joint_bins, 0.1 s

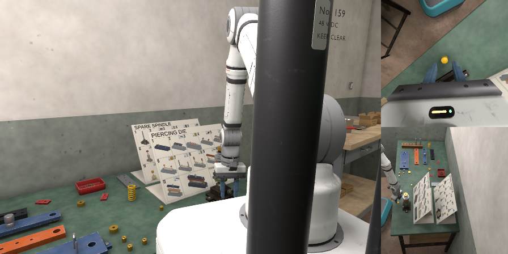R joints 18 49 117 -1 14 1, 490 -138 54, -1 0 -100, 31 95 0, 38. Torso joints 602. Base. Camera -225 290 462, 92 -35 -18, -35 -94 0

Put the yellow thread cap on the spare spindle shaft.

128 128 128 128 128 128 87 128 128 128 128
